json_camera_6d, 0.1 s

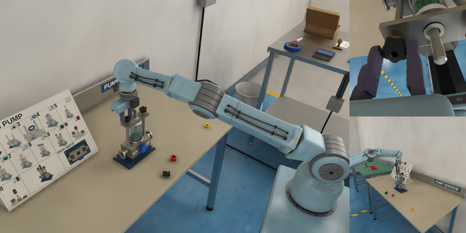R -179 -3 1233, -4 81 58, 61 -44 66, 31. Base. Camera 1752, 5 -80 -59
{"arm": {"position": [-0.179, -0.003, 1.233], "rotation": [-0.791, -0.385, 0.476, 0.610, -0.439, 0.659], "gripper": 0.031}, "base": [0.000, 0.000, 0.000]}

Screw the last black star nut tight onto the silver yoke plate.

{"arm": {"position": [-0.175, 0.002, 1.230], "rotation": [-0.478, -0.526, 0.703, 0.877, -0.249, 0.410], "gripper": 0.020}, "base": [0.000, 0.000, 0.000]}
